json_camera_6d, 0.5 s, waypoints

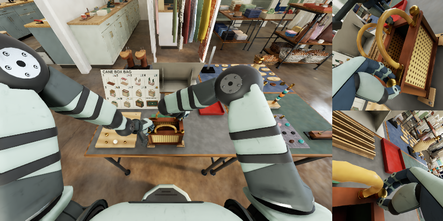R 89 45 657, 1 64 77, 67 -57 47, 12, tips 10 28 104, 21 54 105, 5 52 104, -8 35 48. L -94 115 599, -1 64 77, -53 65 -54, 13, tips 16 -28 104, 20 -53 105, 5 -53 105, -9 -34 49. Base. Head 0 50. Camera 680, 0 -64 -77
{"right": {"position": [0.089, 0.045, 0.657], "rotation": [-0.739, -0.514, 0.435, 0.673, -0.569, 0.472], "gripper": 0.012, "thumb": [0.010, 0.028, 0.104], "index": [0.021, 0.054, 0.105], "middle": [0.005, 0.052, 0.104], "ring": [-0.008, 0.035, 0.048]}, "left": {"position": [-0.094, 0.115, 0.599], "rotation": [0.848, 0.416, -0.329, -0.530, 0.651, -0.544], "gripper": 0.013, "thumb": [0.016, -0.028, 0.104], "index": [0.020, -0.053, 0.105], "middle": [0.005, -0.053, 0.105], "ring": [-0.009, -0.034, 0.049]}, "base": [0.000, 0.000, 0.000], "head": [-0.001, 0.879]}

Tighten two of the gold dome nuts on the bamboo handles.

{"right": {"position": [0.088, 0.043, 0.656], "rotation": [-0.561, -0.631, 0.536, 0.828, -0.431, 0.359], "gripper": 0.000, "thumb": [0.016, 0.039, 0.100], "index": [0.018, 0.047, 0.103], "middle": [0.005, 0.050, 0.103], "ring": [-0.009, 0.036, 0.047]}, "left": {"position": [-0.096, 0.115, 0.600], "rotation": [0.701, 0.551, -0.452, -0.713, 0.540, -0.448], "gripper": 0.000, "thumb": [0.012, -0.043, 0.098], "index": [0.019, -0.046, 0.102], "middle": [0.005, -0.044, 0.101], "ring": [-0.009, -0.036, 0.047]}, "base": [0.000, 0.000, 0.000], "head": [0.001, 0.879]}
